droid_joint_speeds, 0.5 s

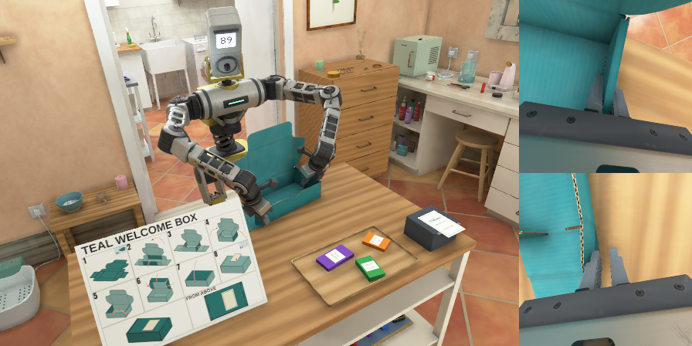R joints 92 29 -115 66 125 -64 107, 532 -145 39, -10 35 -93, 99 15 -5, 14. L joints 91 25 -116 76 121 -84 48, 410 133 31, -49 -4 -87, -7 100 0, 9. Torso joints 440. Base. Camera 1406 -639 800, -76 42 -49, 52 85 -6

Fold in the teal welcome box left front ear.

[0.34, -0.02, -0.31, 0.87, -0.49, 0.49, 0.88, 0.87, 0.00, 0.00, 0.00, 0.00, 0.00, 0.00, 0.00, 0.94, -0.001, 0.000, 0.000, 0.000]
